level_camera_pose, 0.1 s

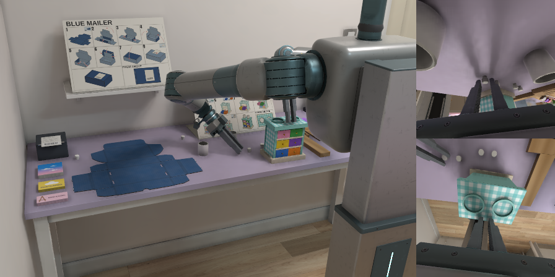R 341 579 1554, 12 93 -36, 95 0 32, 14. L 143 738 1611, 68 70 -20, 28 0 96, 23. Base. Camera 762, 1 39 92, 100 -1 0
R585645638512593464595500532014 L536685653568570480528500596023 B500500500

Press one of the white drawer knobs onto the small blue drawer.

L536686653568571480528500596023
